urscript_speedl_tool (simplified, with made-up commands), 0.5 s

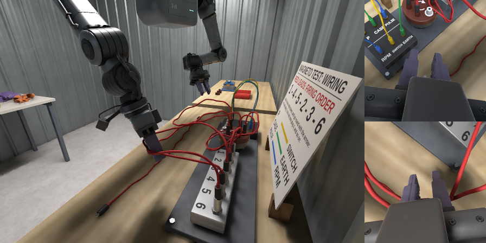R -71 256 392, 35 93 -9, 38 -23 -90, 24. L 113 194 848, 25 64 -73, -96 8 -26, 25. Base. Camera 396, -1 39 92, 100 2 0

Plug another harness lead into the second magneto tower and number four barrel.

right: speedl(in_tool([-0.003, -0.002, -0.002, 0.01, 0.00, -0.02]), a=5)
right: rq_move(187)
left: speedl(in_tool([0.003, -0.009, 0.000, 0.01, 0.00, 0.01]), a=5)
left: rq_move(187)
set_base([-0.002, -0.001, -0.004])
